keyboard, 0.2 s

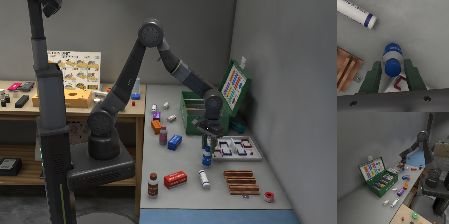R 207 747 1260, 0 100 0, -65 0 76, 37. Base. Camera 1642, 2 42 91, 100 -4 0

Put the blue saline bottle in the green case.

> x17
